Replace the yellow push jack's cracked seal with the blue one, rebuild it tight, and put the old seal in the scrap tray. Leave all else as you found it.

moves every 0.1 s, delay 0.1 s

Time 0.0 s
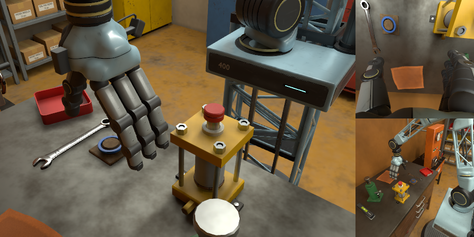C535 R472577359501600500580500440152t500408676i530590678m500590678r470590678e522447443

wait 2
R499500498 B498500500
R497500496 B495500500
R496500495 B493500500
R495499494 B491500500
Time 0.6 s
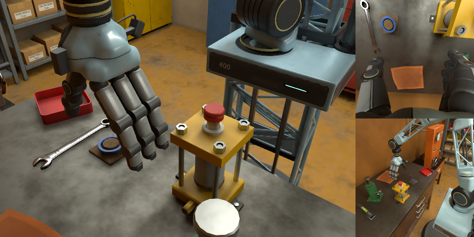C535 R472577359501600501580500440152t500408676i530590678m500590678r470590678e522448444

R493500491 B490500500
R492500490 B488500500
R491500489 B486500500
R491500488 B485500500
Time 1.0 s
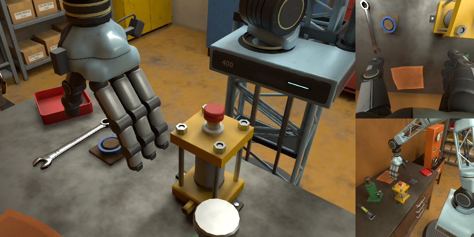C535 R472577358501600501580500440152t500408676i530590678m500590678r470590678e522449444

R491500488 B484500500
R490500487 B483500500
R490500487 B483500500
R490499487 B483500500
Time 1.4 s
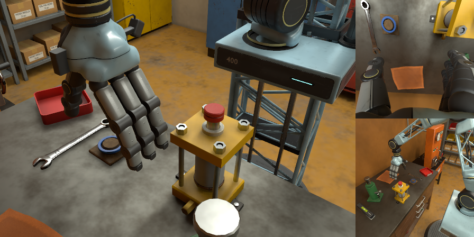C535 R472577359501600501580500440152t500408676i530590678m500590678r470590678e522452446

R490500487 B484500500
R491500488 B484500500
R491500489 B485500500
R492500489 B486500500
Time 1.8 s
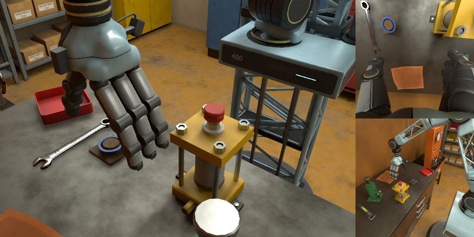C535 R472577359501600501580500440152t500408676i530590678m500590678r470590678e522455448

R493500491 B488500500
R494500492 B490500500
R495500494 B492500500
R496500495 B494500500
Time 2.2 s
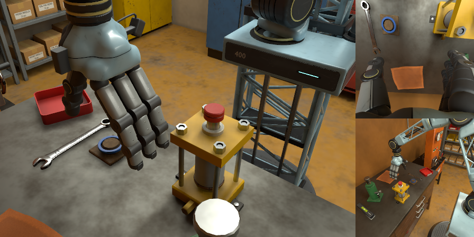C535 R472577359501600500580500440152t500408676i530590678m500590678r470590678e522457449

B496500500
R499500498
hold
hold
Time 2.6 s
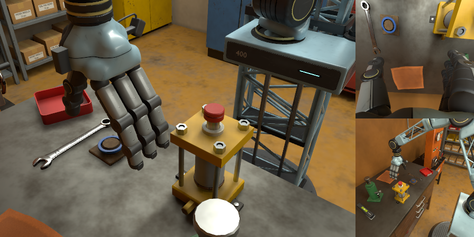C535 R472577359501600500580500440152t500408676i530590678m500590678r470590678e523458450

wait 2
Ri500502499r500502499
Ri500510495r500510495
Ri500520490r500520490
Ri500523487r500523487
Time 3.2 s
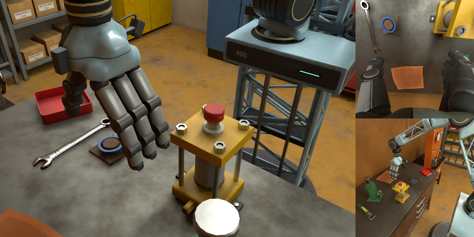C535 R472577359501600500580500440152t500408676i530593677m500590678r470593677e523458450

Ri500524484r500524484
hold
Ri500510492r500510492
hold
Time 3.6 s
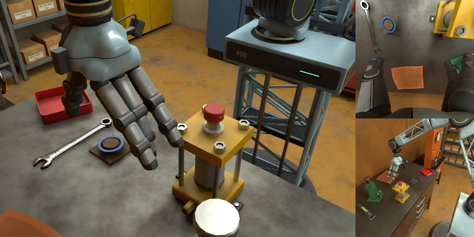C535 R472577359501600500580500440152t500407676i530621660m500590678r470621660e523458450

hold
R499501501t500503500m500497500
R497502502t500507500m500494500
R496503503t500509500m500491500
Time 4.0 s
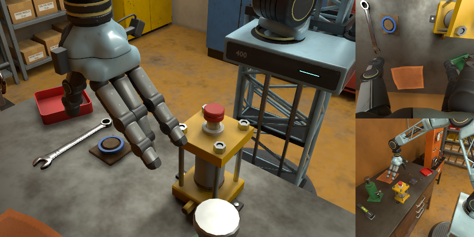C535 R472577359501600500580500440152t500409676i530625657m500588678r470625657e523458450

R495503504t500510500m500490500
R494504505t500510499m500490499
R493505506t500508499m500490499
R492506506t500507500m500490500
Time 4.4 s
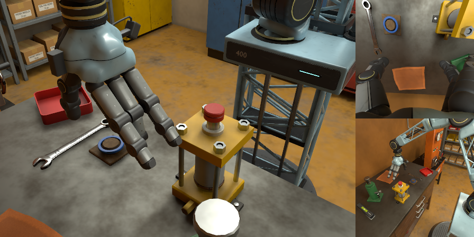C535 R470579360501600500580500440130t500422676i530625657m500575678r470625657e522458450

R491506507499500499500t500506500m500490500
R489507508t500507500m500489500
R488507509t500507500m500489500
R488508510t500508500m500489500
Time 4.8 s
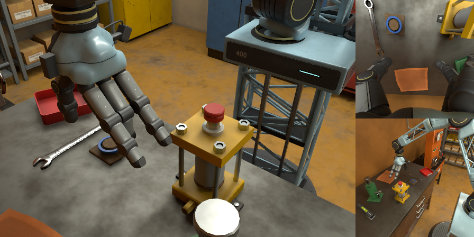C535 R466582363502600500580498440110t500429676i530625657m500562678r470625657e519459451

R487509510t500508499m500488500
R486510511t500509499m500488498
R486510510t500509500m500488493
R487509510499499500500t500509500m500489488
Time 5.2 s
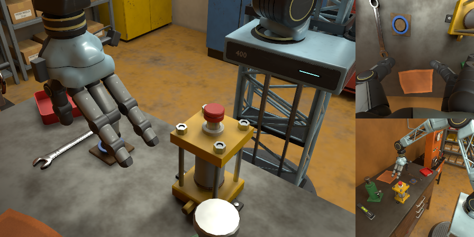C535 R460586368502600500580498440086t500438676i530625657m500547677r470625657e516460452

R487509511t500509500m500490485
R486509511t500509500m500490489
R486510510t500510496m500490494
R486510510t500511491m500490498
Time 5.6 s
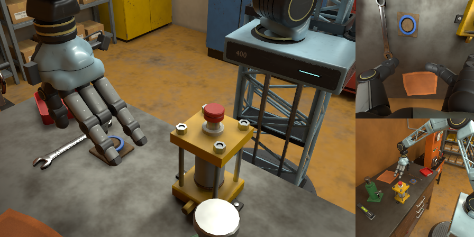C535 R455589372502600499580498441062t500448676i530625657m500533661r470625657e513462453

R486510511500500499500t500511486m500494499
R487509511t500510486m500496500
R486509511t500510490
R486509511t500508495
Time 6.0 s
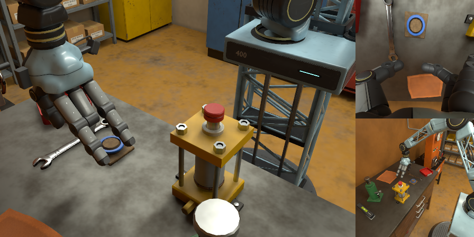C535 R449593376503600499580497441039t500463661i530625657m500525660r470625657e509464455

R486509510499500500500t500507499
R487510510t500506500
R486509511t500499501i500499501m500496498r500499501
R487509510t500503500i500499500m500499500r500499500
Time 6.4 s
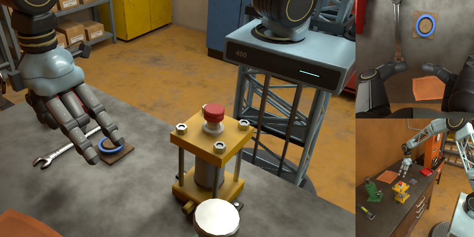C535 R443597380503600498580496441030t500471658i530625657m500525660r470625657e505466456

R487509510m500501500
R488508509t500503500i500501499m500502501r500501499
R489507509i500503497r500503497
R491506507i500503497r500503497
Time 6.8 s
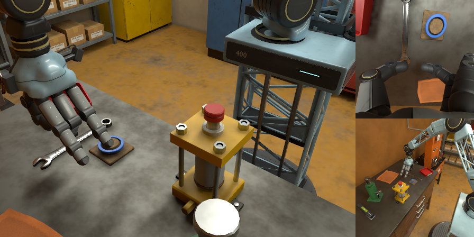C535 R438601384503600498580496441029t500473658i530621660m500524660r470621660e502468457

R492506506500500499500i500505496r500505496
R493505505
R494504505i500505496r500505496
R495503504499500500500
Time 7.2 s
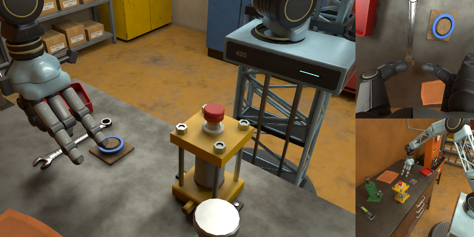C535 R435603386504600498580495441028t500473658i530623659m500524660r470623659e499470458

R496502503
R497502503
R498502502
R498501502
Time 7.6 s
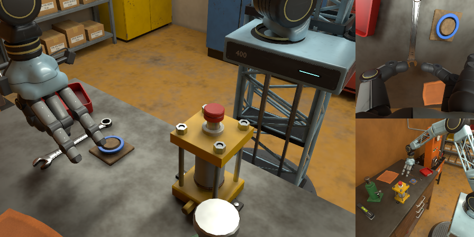C535 R433604388504600497580495441028t500473658i530625657m500524660r470625657e498471459

R498501501
R499501501
hold
hold
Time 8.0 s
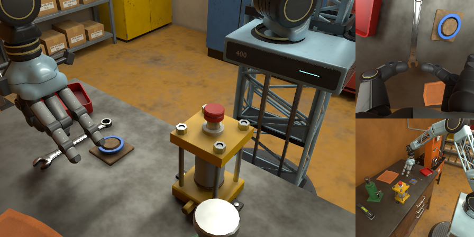C535 R433605388504600497580495441028t500473658i530625657m500524660r470625657e497471459

R499500500
hold
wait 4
R500508501500501500500
R500517502500502500500
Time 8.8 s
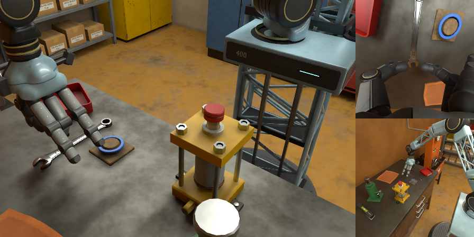C535 R432605388504600497580495441028t500473658i530625657m500524660r470625657e497471459

R499526501500502500500
R500528500
R500524500
R500517501
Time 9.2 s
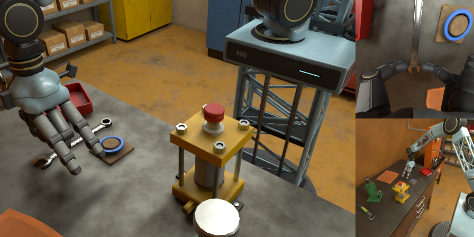C535 R432614389504600497579495439028t500473658i530625657m500524660r470625657e494475457

R500511501
R500509500
R500507500
R500504500
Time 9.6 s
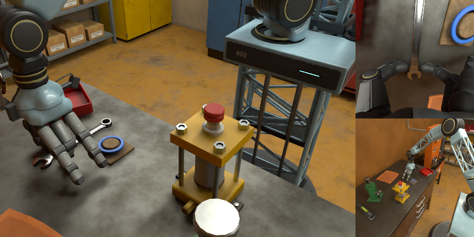C535 R432620389504600497579495439028t500473658i530625657m500524660r470625657e492477456

R500502501
hold
Rt500503501m500497500
Rt500504501m500495500
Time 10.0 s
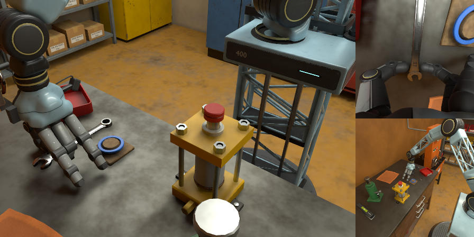C535 R432620389504600497579495439027t500474657i530625657m500524660r470625657e492478456

Rm500495500
Rt500503501m500495500
Rt500503501m500495500
Rm500495500
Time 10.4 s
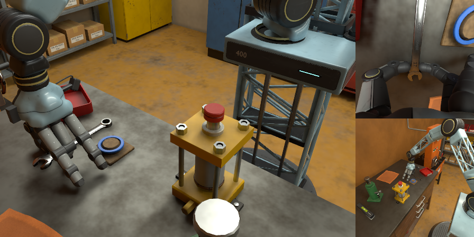C535 R432620389504600497579495439018t500478658i530625657m500519660r470625657e492478456

Rt500503500m500495500
Rt500499500i500499500m500498499r500499500
Rt500501498i500497502m500496497r500497502
Ri500493506m500495497r500493506
Rt500503499i500494505m500495498r500494505
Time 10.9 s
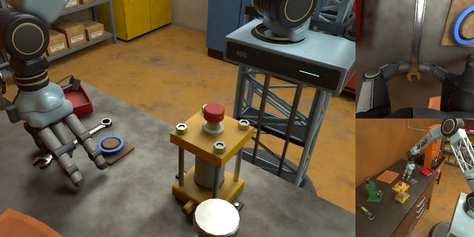C535 R432620389504600497579495439015t500478657i530623658m500516660r470623658e492478456

Ri500493505r500493505
Ri500492506r500492506
Ri500494505r500494505
R497501496
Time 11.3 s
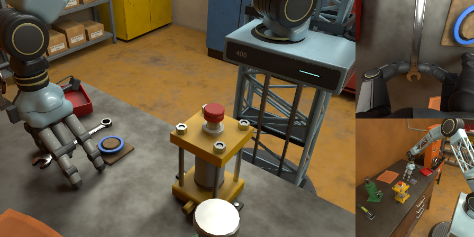C535 R432620389504600497579495439014t500479657i530615664m500516660r470615664e492478456

R492501489i500495503r500495503
R487502482i500497502r500497502
R483502478
R483502478i500497502r500498501
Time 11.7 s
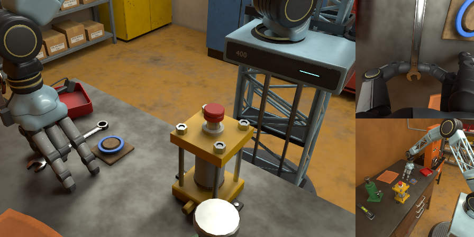C535 R430620385505600497579494439014t500479657i530611668m500516660r470610668e490480454

R486502481
R490502487
R494502493
R497502496t500501500i500499500m500498499
